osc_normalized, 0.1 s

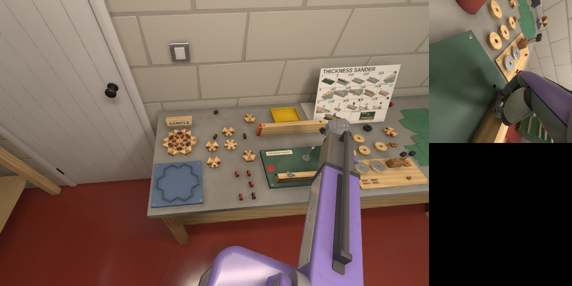R 625 -172 46, -45 3 -89, 36 -91 -21, 0, tips 15 34 121, 16 64 122, 7 33 70, -8 29 65, -17 31 57. Base. Camera 27 196 826, 57 20 -80, 33 -94 0

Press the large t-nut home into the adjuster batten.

[0.000, 0.000, 0.000, 0.015, 0.009, -0.004, 0.96, -0.001, -0.020, 0.001, 0.000, 0.013, 0.003, 0.000, 0.000, 0.000, 0.000, 0.000, 0.000, 0.000, 0.000, 0.000, 0.000, 0.000, 0.000]
